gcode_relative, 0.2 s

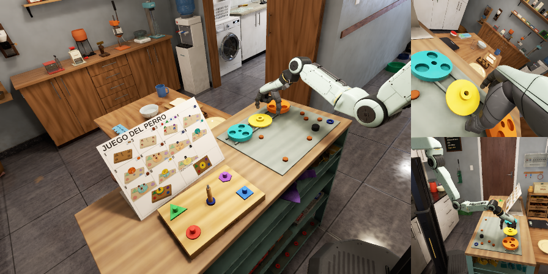R 610 -337 982, 2 2 -100, 97 -26 2, 62, tips 19 1 149, 19 111 150, 8 52 89, -14 48 79. Base. Camera 388 665 1590, 42 -69 -59, -89 -43 -13

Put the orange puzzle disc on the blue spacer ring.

G91 G1 X-6.0 Y-55.4 Z-4.8 A-0.5 B0.2 C-2.6 S61.4
